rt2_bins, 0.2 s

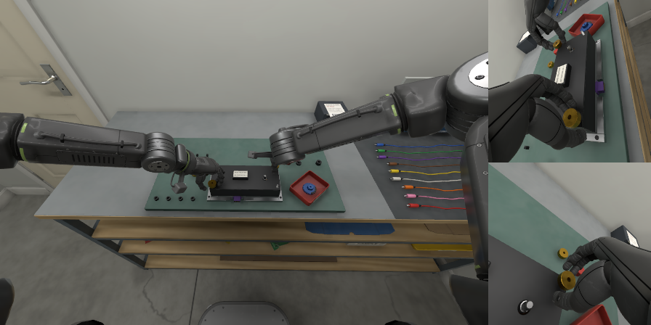R 527 -100 92, 0 0 -100, 98 -18 0, 32, tips 13 17 104, 19 62 105, 5 62 105, -9 34 54, -18 33 49. L 453 99 90, -1 2 -100, -54 84 2, 32, tips 13 -17 104, 20 -62 106, 5 -62 105, -8 -34 53, -18 -32 48. Base. Head 0 49. Camera 132 0 558, 66 0 -75, 0 -100 0

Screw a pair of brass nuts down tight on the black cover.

0 128 128 128 127 128 198 153 128 128 128 128 128 128 128 128 128 128 128 129 128 128 129 129 128 128 128 127 203 153 128 128 128 128 128 128 128 128 128 128 128 130 128 128 128 128 128 128 128 128
